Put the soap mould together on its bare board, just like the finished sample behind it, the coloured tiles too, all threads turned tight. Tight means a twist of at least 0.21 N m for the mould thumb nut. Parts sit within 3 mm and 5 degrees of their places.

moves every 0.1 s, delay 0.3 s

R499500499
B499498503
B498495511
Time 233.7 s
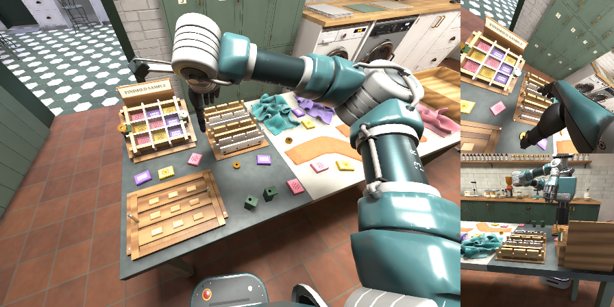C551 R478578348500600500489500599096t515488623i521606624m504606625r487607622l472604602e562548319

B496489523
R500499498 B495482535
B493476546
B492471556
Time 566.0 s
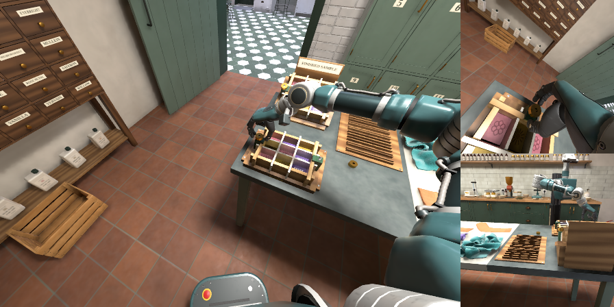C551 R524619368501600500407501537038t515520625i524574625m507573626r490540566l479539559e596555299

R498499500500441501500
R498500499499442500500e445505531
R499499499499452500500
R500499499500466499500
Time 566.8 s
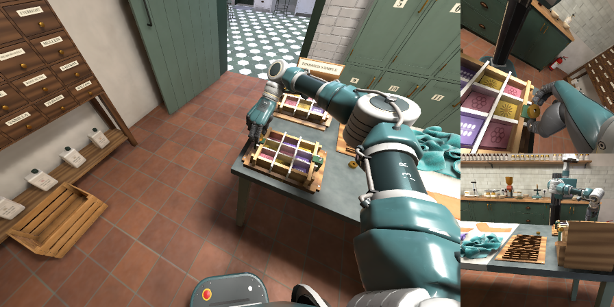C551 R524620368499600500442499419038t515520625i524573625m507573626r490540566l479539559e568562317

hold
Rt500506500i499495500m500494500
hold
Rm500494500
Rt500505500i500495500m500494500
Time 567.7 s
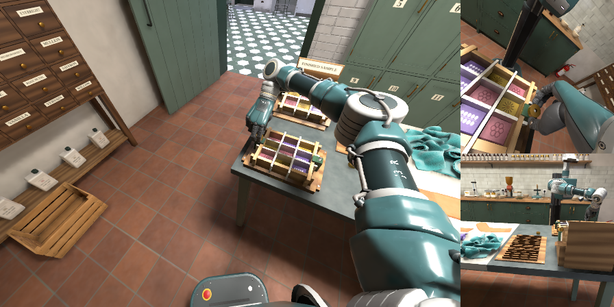C551 R524620368500600500447500415025t515526625i524566625m507566626r490540566l479539559e567562318

Rt501514496i499496498m499492497r500500497l500501498
Rt501515496i499496498l501500497
R500499498500504500500t501513497i499495499r500500497l501501497
R499499498501513499500r500500497l501501497
R499500498501525499500e523498490
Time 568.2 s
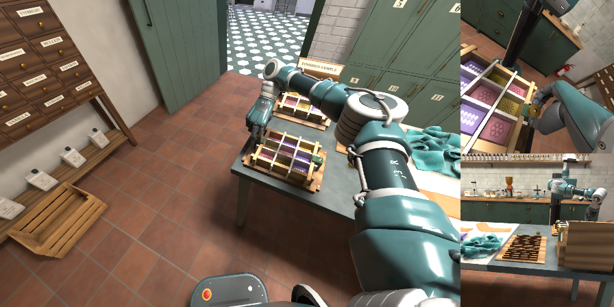C551 R524620368500600499447500415022t515528624i523565625m506565626r490540564l479539557e567562318

R499500498501536499500r500500497l500500498
R499500498500543500500t501514496i499494498m500492497r500501497l500500498
R499500498500546500500t502516496l500500498e541498476
R499500498501547500500t502518495i499493498m500491497r500501497l500501498
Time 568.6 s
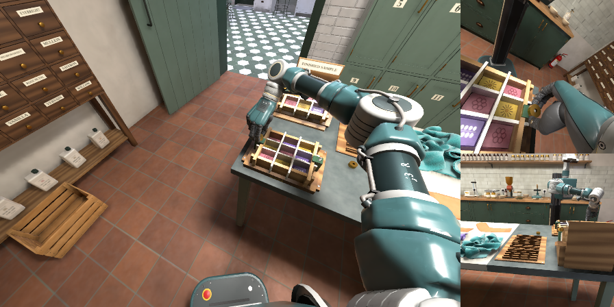C551 R524620368501600500424501435022t515527624i523565625m506564625r490540561l479540555e575561314

R499500498501547499500l500501498
R499501498501547500500r500501498
R499501498501547500500t503518495l500501499e524485478
R499501497501545500500e517477483
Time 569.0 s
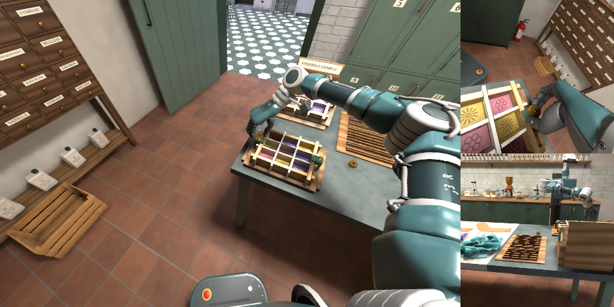C551 R524619368501600500400501494022t514528624i523564625m506564625r490541557l478541552e591559304

R499501498500540499500r500501499
R499501498500536499500e503477494
R499502498500534499500
R499501497501533499500e499490499
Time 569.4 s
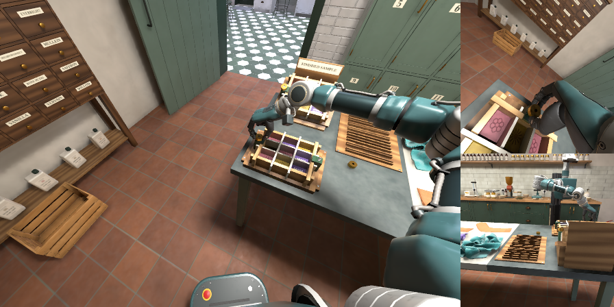C551 R524619368500600500418500558021t514528624i523564625m506564626r490542556l478542551e598551297

R499501497500533499500
R499501498500536499500
R499501498501539498500
R499501498501543498500
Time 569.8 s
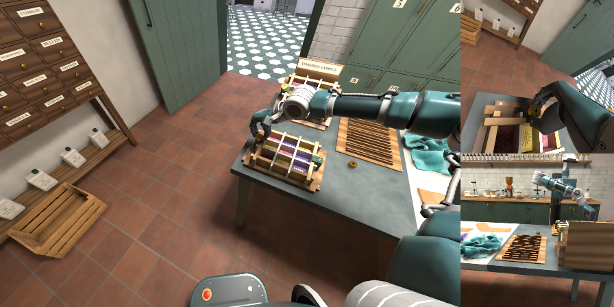C551 R524619368499600500447500585021t514528624i523565625m506565626r490543556l478542551e598546296

R499501499501545498500
R499501499500547499500
R499500499500547498500e468498525
R499500499500547498500
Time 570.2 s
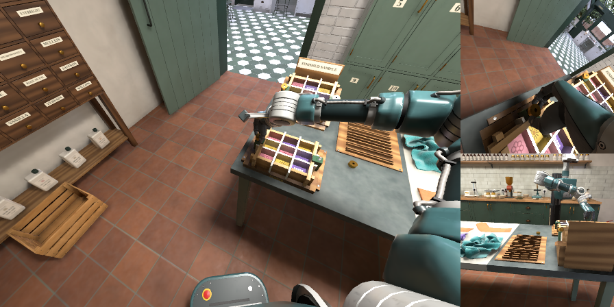C551 R524619368499600500502500600021t515528624i523565625m506565626r490543556l478542551e593546302

R499500499500547498500
R500500499500547498500e464504521
R500500499500546498500
R499499499500538498500
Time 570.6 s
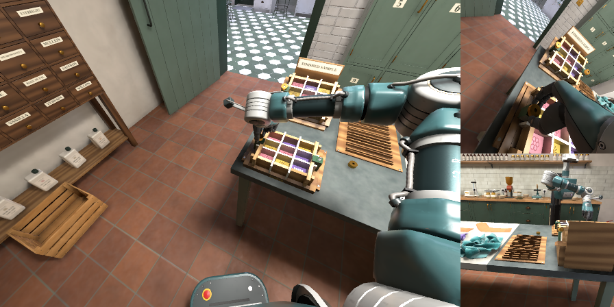C551 R524620368499600500568501573021t515528624i523565625m506564626r490543556l478542551e580547311

R499499499500526499500
R500499499500513499500
hold
hold
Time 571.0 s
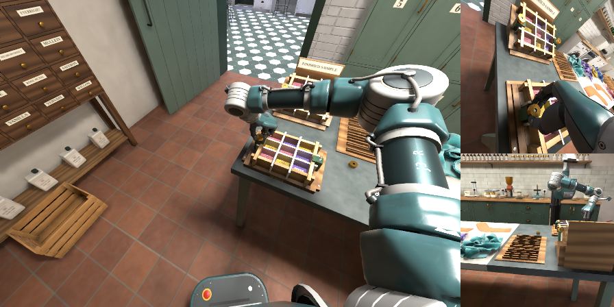C551 R524620367500600500594500534021t515528624i523565625m506564626r490543556l478542551e569549317

R500500499500499500500t502512497i499494499m500494498
R500500499500497500500t500504499i500498499m500498499
R500500499500494500500t500499500i500501500m500501500
R500500499500490500500t499499500i500502500m500502500
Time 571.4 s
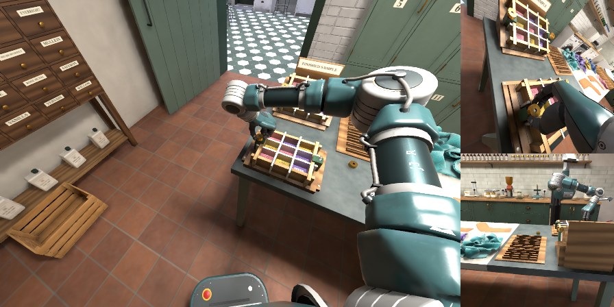C551 R524620368500600500594500533021t515528624i523565625m506564626r490543556l478542551e568550317

R499500498500483500500t500499500i500503500m500503500
R499499499500474500500t500498500i500503500m500503500e518493491
R499499499500461501500t500494500i500506500m500508500r500499502l500499501
R500499499499450501500r500499504l501498503e537494479
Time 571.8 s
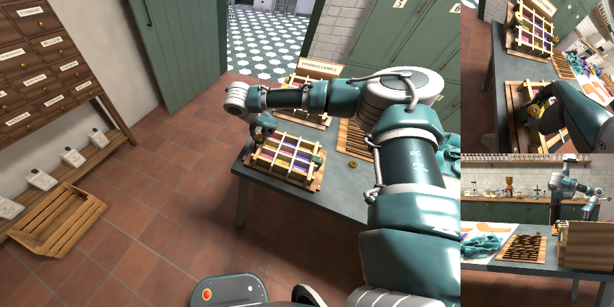C551 R524620368500600500589500546026t515525625i523567625m506566626r490543556l478542551e571549316

R500499498499445501500l501498506
R499499498500444501500t500499500r500499506e540498472
R498499498500443501500
R498499499500444501500r500499505l500500502
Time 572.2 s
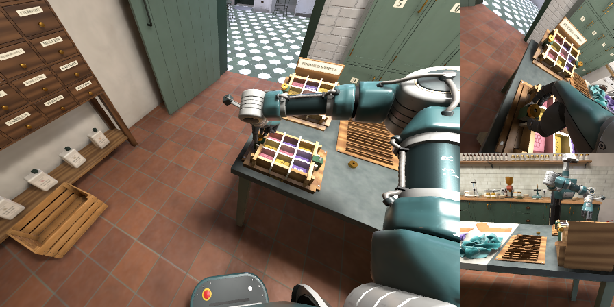C551 R524620368501600499544501590038t515520625i523573625m506573626r490541559l479540554e584547308

R499499499500451502500r500500502l500500502e522498479
R500499500500459502500r500500502
R499499500500464502500
R499499500499466501500
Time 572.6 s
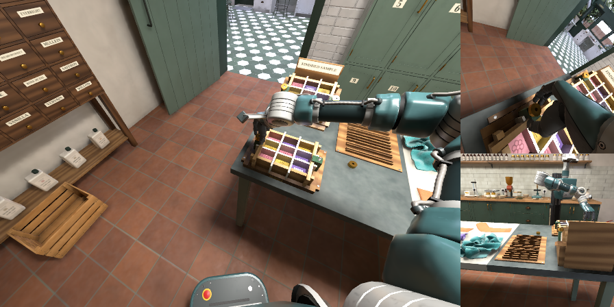C551 R524620367501600499471501596038t515520625i523573625m506574626r490540565l479540558e596547299

R499499499499467501500l500499501e501504500
R499498499500467501500
R499499499500465501500
R499500499500461501500
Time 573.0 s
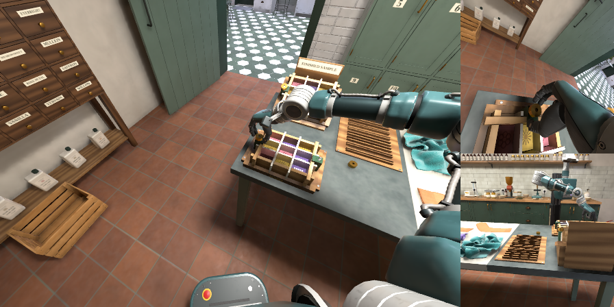C551 R524620368501600499426501567038t515520625i523573625m506574626r490540566l478539559e598547297

R498499499500458501500e488520513
R498499499500454501500
R499499499500448501500e468515528
R499500499500444501500
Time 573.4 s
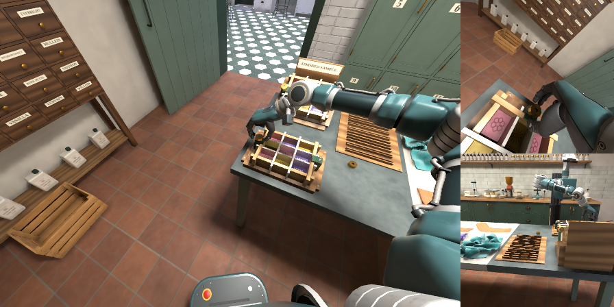C551 R524620368501600500404501527038t515520625i523573625m506574626r490540566l478539560e596554300

R498499500500443501500
R499500500499443500500e445505530
R499500499499444500500
R499499499500452499500
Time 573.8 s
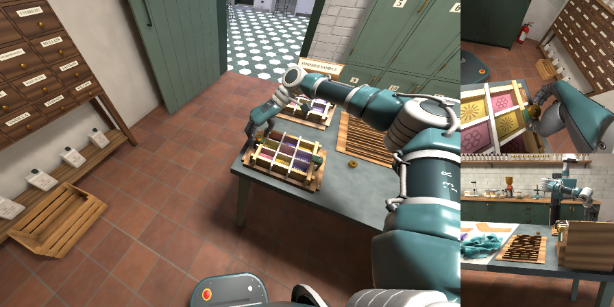C551 R524620368500600501411500455038t515520625i523573625m506574626r490540566l478539560e581559311

R499499499500464499500
R501499499500478499500
R501499499500488499500
hold
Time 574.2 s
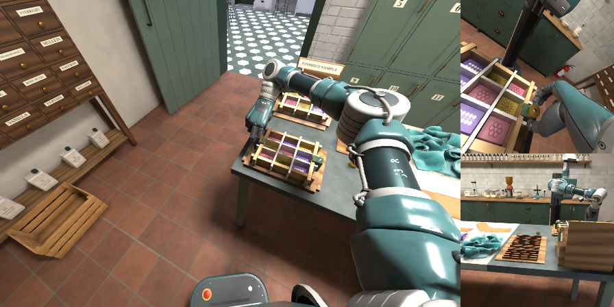C551 R524620368499600500457500410038t515520625i523573625m506574626r490540566l478539560e564560319

R499499499500498499500
hold
hold
hold
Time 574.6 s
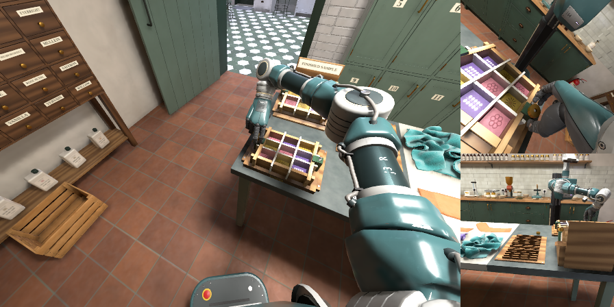C551 R524620368499600500468499405038t515520625i523573625m506574626r490540566l478539560e561560320

Rt500505500i500497501m500495500
Rt500506500i500496501m500494500
Ri500495500m500494500
Rt499505500i500493500m500494500
Rt499505500i500493500m500494500
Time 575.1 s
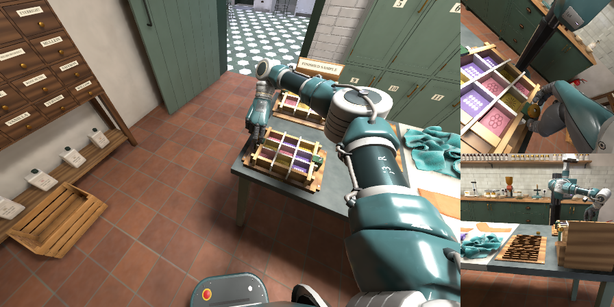C551 R524620368500600499468499405032t516524625i523571626m506570626r490540566l478539560e560560320

Rt500505500i500494500m500494500
Rt500503499i500497499m500498499
Rt501512496i499493497m500494497r500500498l501501498
Rt502521493i498489496m499491495r500500497
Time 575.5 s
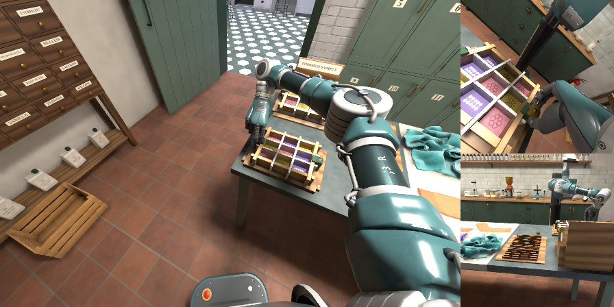C551 R524620368500600499468499405023t515527625i524566627m506565627r490540566l478539560e560560320

Rt503525491i498487495m499488494l501501497
R500499498501503499500m499489495r500500497l501500497
R499499498501512499500i498486496r500500497e508497498
R499499498500522500500l500500498
R500499498500534500500r500500497l500500498
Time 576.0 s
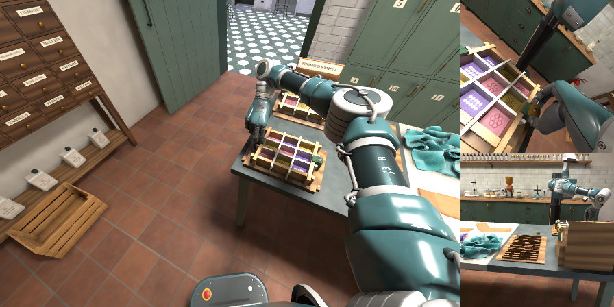C551 R524620368500600500468500405020t515529624i524565625m506564625r490540563l479540557e561560320

R500500497501541500500e540501484
R500500497501545500500r499500497l500501498
R499500497500546500500e543496477
R499500497500546500500
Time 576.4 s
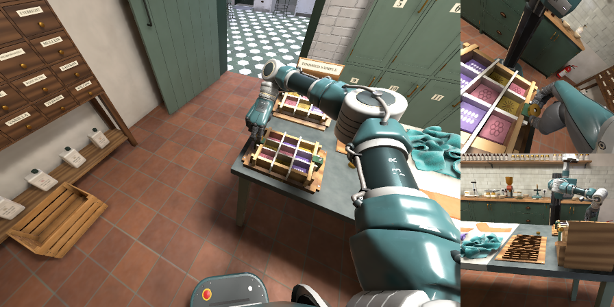C551 R524620368501600500431500428020t514529624i524565626m506563625r491540559l479540554e572560316

R499500497500546499500t505524492m500490496r500501499l500501498
R499501497501546499500e533492475
R499501497501546499500
R499501497501546499500t506524492r500501499
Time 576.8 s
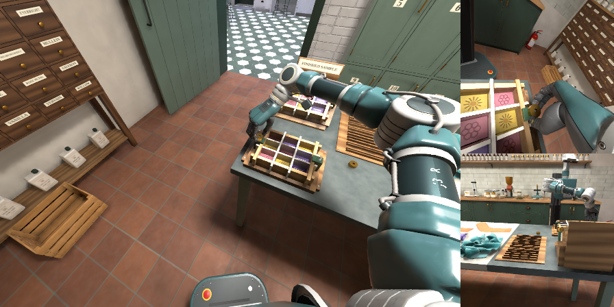C551 R524619368501600499401500483020t513529624i524564625m506563625r490540558l478541552e588557306

R499501497501545499500e514475484
R499501497501540499500
R499501497500535499500t507524492r500502499e498470496
R499502497500532499500e498482498
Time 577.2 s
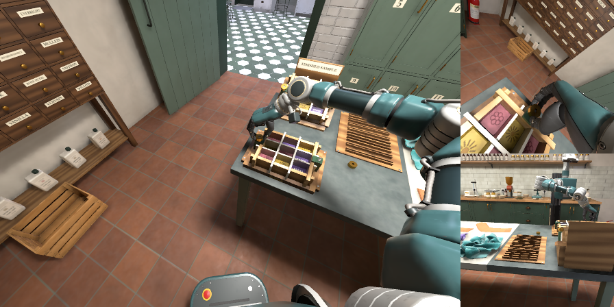C551 R524620368501600500411501545020t513529624i524564625m506563625r490542556l478541551e597551298

R499502497500531499500e501499499
R499502497500532499500e504515500
R499501497500535498500e500519504
R499501497501540498500
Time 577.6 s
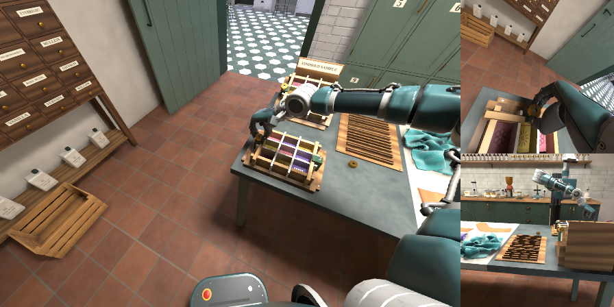C551 R524619368500600500436500577020t513529624i524564626m506563625r490543556l478541551e597543297

R499501498501542498500
R499501498501540498500
R499500498500535498500
R499500498500530498500
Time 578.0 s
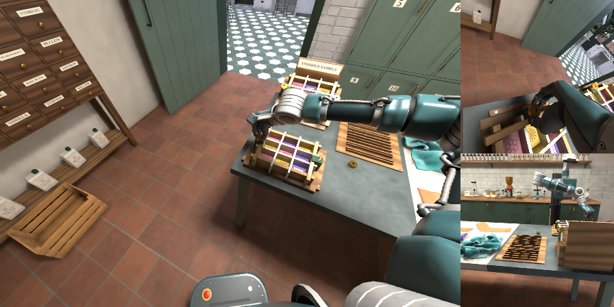C551 R524619368499600500482500598020t514529624i524565626m506564625r490543556l478541551e595548299

R499500499500524499500
R499500499500516499500
R500500498500509499500t509524492i498486495
hold
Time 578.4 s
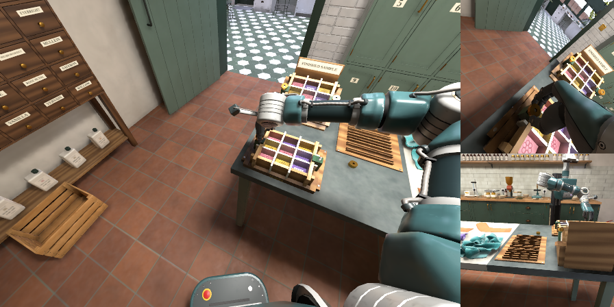C551 R524620367499600500528500596020t513529624i524565626m506564625r490543556l478541551e588549306

hold
R499500499500508499500e491497506
R499500499500516499500
R499500499500521499500t510524491i496486495
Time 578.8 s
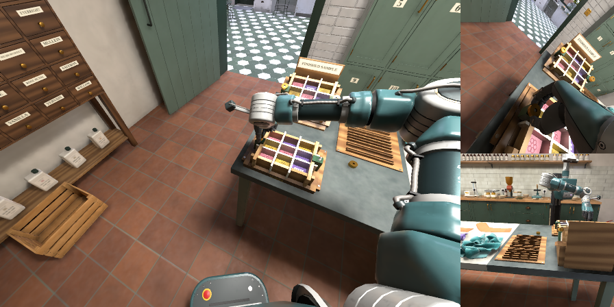C551 R524620367500600500538500592019t512530624i525564625m506564625r490543556l478541551e587549307

R499500499500521500500
R500499499500519500500
R500499499500516499500t513524492
R500499499500512499500
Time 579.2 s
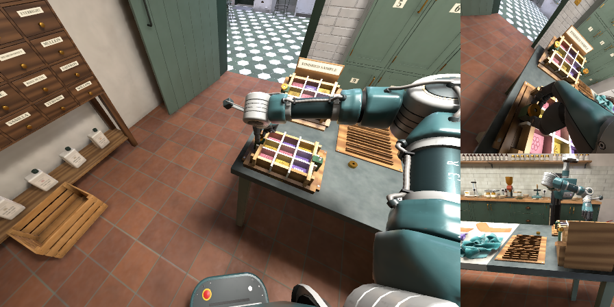C551 R524620368500600500557500582019t512530624i525564625m506564625r490543556l478541551e581549311

R500499499500508500500t514525491
hold
hold
R499499499t512519494i498490497m500492497
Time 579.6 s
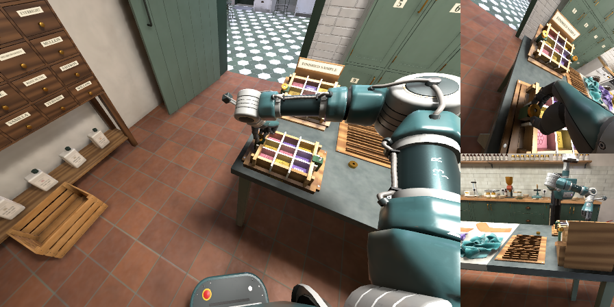C551 R524620368500600500571500570020t511529624i524564625m506564625r490543556l478541551e578550313

Rt504507499i499496499m500497499
R499498499t500499500i500501500m500501500
Rt500499500
Rt501498500i500502500m500502500
Rt501498500i500502500m500502500
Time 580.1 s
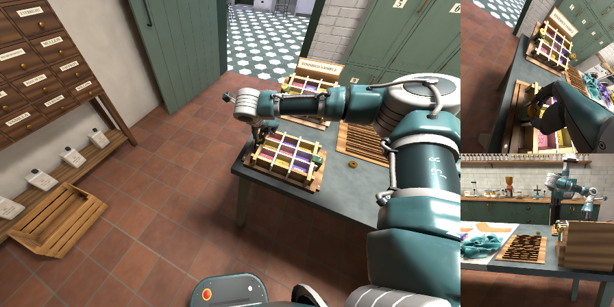C551 R524620368500600500572500569023t510527624i524565625m506565625r490543556l478541551e578550313

R499498499t502494500i500506500m500506500r500499501l500499501
R499497499t503492500i499509500m500508500r500499502l501498503
R500489499t503494500i499507500r500498506l501498505e502492498
R502480498500498500500t503497500r500499504
R508478497500494500500r500498506
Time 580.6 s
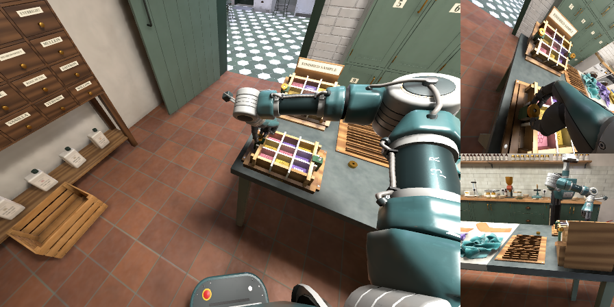C551 R524620368500600500573500569031t511523624i524569625m506569625r490543556l478541551e578550313

R517482495500488500500r500499505l500500502
R531489493500478500500
R541494490499470500500l500500502
R547498488499467500500r500500501l500500502e556506448
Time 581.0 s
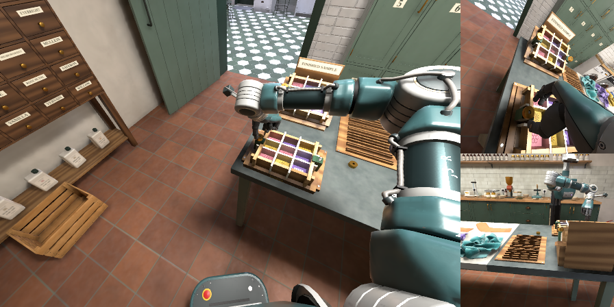C551 R527613367500600500569500572040t514519624i523575625m506574625r490541562l479539556e583546309

R547499488500466501500e552508442
R546500489500465501500l500500502
R546501489499465501500
R546502489499466501500
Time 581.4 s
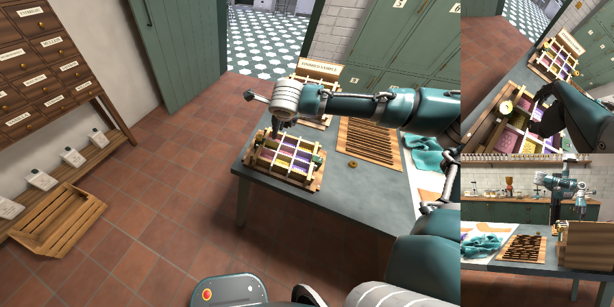C551 R543610364501600499535500594041t514519624i523575625m506574625r490540566l479539558e604547290

R545503489500466501500
R543503490500467501500
R542503490500468501500
R541504490501469500500
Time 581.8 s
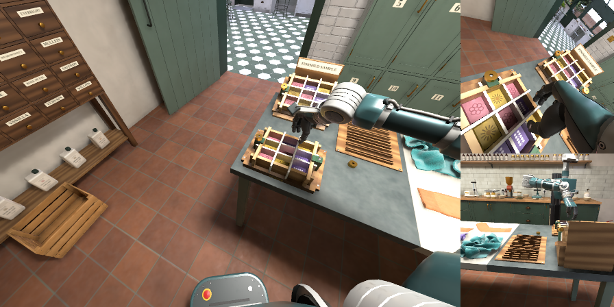C551 R564611360500600499481501598041t514519624i523575625m506574625r490540566l478539560e617554268

R542506490501469500500
R543508490500467500500
R545510490500466501500
R546515489500465501500
